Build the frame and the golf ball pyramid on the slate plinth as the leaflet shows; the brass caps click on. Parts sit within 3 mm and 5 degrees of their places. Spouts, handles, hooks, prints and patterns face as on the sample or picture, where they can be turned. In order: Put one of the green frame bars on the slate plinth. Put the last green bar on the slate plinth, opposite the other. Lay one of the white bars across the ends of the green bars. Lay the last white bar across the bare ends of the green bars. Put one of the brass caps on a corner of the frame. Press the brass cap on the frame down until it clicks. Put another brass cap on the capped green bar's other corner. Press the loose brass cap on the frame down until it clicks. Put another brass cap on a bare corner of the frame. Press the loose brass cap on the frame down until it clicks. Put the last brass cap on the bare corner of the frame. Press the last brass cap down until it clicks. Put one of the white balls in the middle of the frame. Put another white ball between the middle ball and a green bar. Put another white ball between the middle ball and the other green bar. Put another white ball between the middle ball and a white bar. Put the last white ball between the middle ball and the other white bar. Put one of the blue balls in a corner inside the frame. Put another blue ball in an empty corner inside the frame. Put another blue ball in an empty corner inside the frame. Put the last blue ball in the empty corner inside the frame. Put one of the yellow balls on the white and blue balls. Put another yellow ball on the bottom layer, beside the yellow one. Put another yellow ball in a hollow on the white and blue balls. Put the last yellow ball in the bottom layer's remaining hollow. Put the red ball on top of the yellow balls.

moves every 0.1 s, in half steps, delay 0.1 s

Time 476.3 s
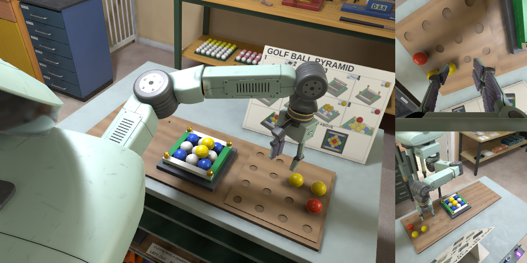C540 R569650400499600500440500580051e482606408

R536528493
R516520499
R504510499
R500504500
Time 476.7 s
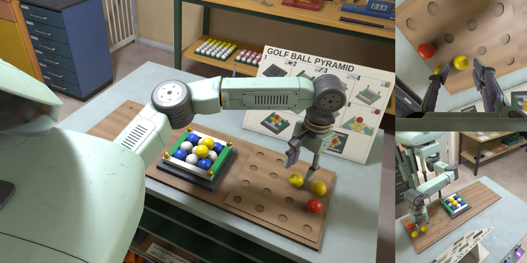C540 R579655398500600500442500582051e490610405

hold
hold
hold
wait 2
R501508502
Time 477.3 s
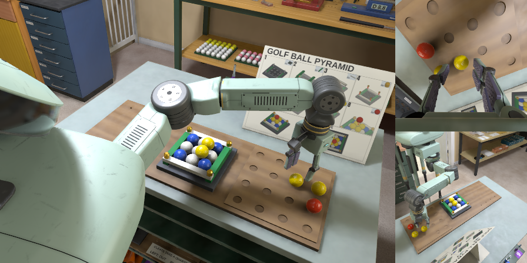C540 R579656398500600500442500582051e490610405

R501518502
R501530502
R501538502
R500534500
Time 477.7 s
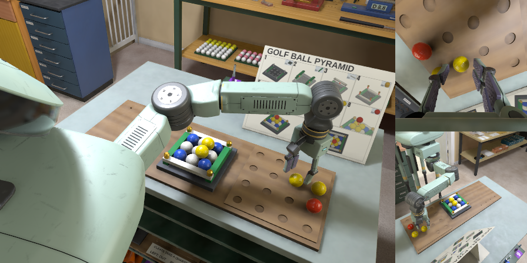C540 R579661399500600500442500581051e490612406

R499524498
hold
R500502500
R500500500500500500460
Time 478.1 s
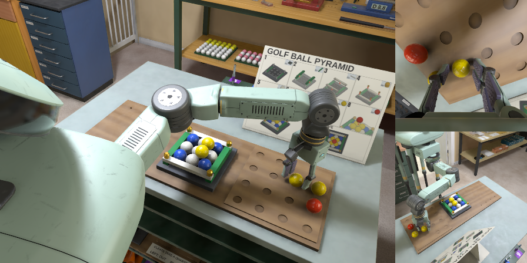C540 R579665399500600500442500582051e489614407

R500500500500502500460
R500500500500500500460
R500500500500500500460
R500500500500500500460
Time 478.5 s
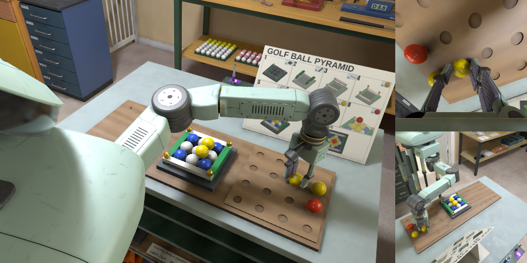C540 R579665399500600500442500582039e489614407

hold
hold
hold
R500498500
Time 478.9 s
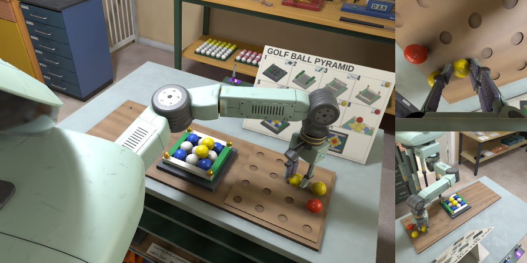C540 R579665399500600500442500582038e489614407

R497488502
R488476503
R465464509
R442456514500502500500
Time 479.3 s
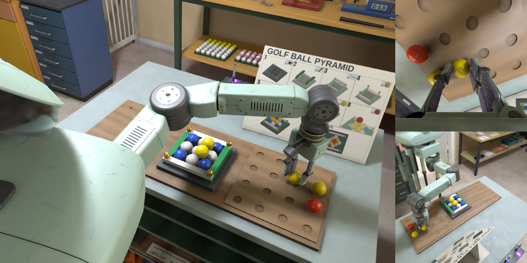C540 R577662399500600500442500582038e488613407

R421452522498508501500
R406456524499516503500
R400460526499520503500
R400464526498520501500e405480520
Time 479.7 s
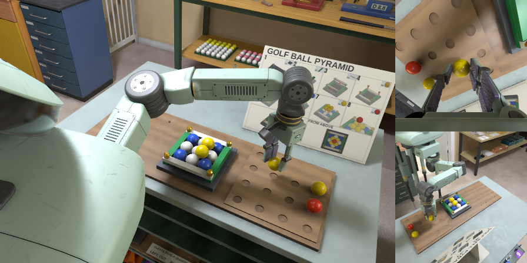C540 R559652404501600500449500586038e473608413

R400466526498518501500
R400468526499516503500
R398470527499516503500
R400472526498516501500
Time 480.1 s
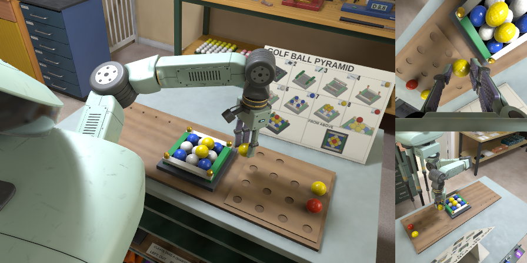C540 R538645409500600500461500592038e452605416

R398476527498518501500
R396482528499520503500
R396494528499518503500
R402508526498514501500
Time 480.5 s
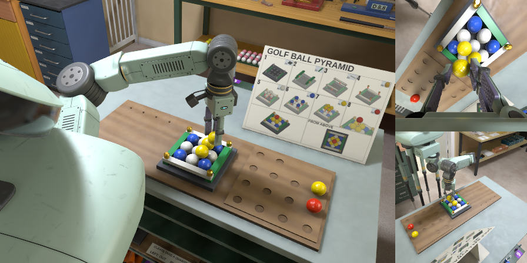C540 R515640415500600500473500596038e432606417

R424530519500508500500
R450548512e445528493
R476552507
R492544503
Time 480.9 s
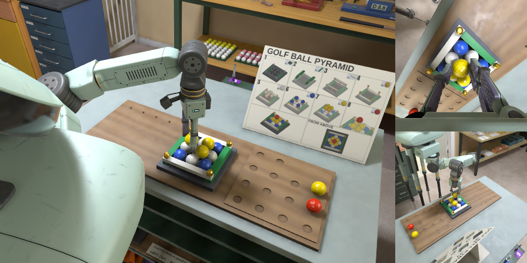C540 R501647419500600500478500598038e415613415

R500532500
R501518502
R500508500
hold
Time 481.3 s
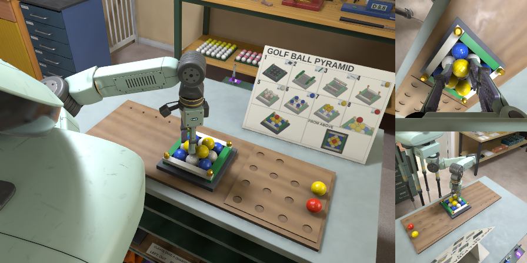C540 R501653419500600500478500598038e414616416

hold
hold
R500500500500500500510
hold
hold
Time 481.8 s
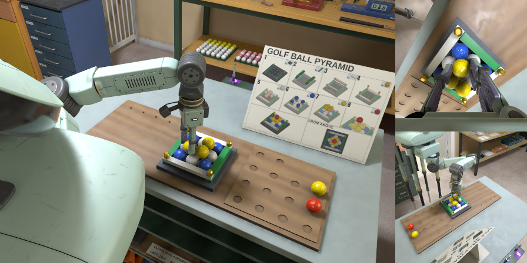C540 R501653419500600500478500598039e414616416

hold
R500494500
R500482500
R508466497
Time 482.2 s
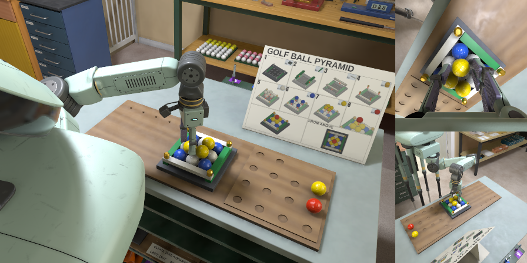C540 R501653419500600500478500598048e414616416

R520454494
R544454487500500500503
R574464477
R597480472
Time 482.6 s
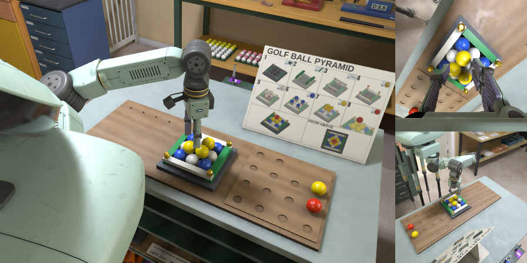C540 R505644417501600500478500598049e419611416

R604492469
R606500468500500500500
R604506469
R606508468
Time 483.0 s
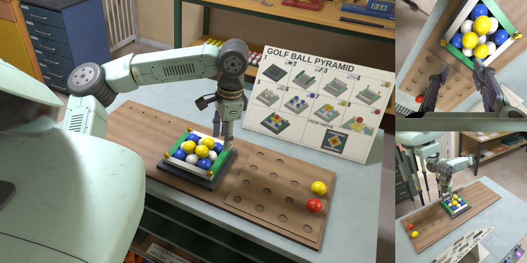C540 R527642411500600500478500598051e441606418

R608512467
R604514469e599494480
R604516469
R604516469
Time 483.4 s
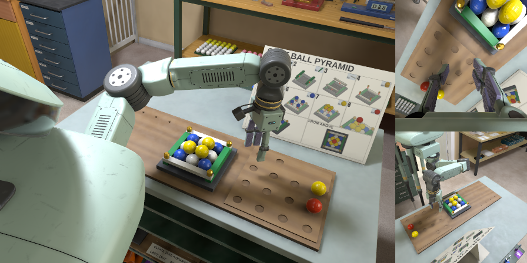C540 R550644404499600499478500598051e463605415

R604518469
R603520470
R604522469
R597526472
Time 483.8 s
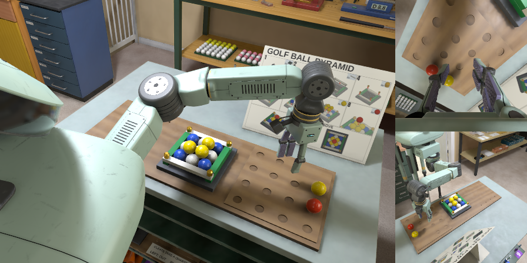C540 R572647397499600499478500598051e485607407

R586532474
R565532483
R539528491
R516520499
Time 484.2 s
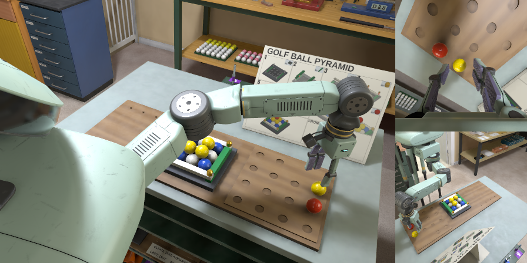C540 R591653391499600499478500598051e503611395

R506510501
hold
R500500500
R500500500
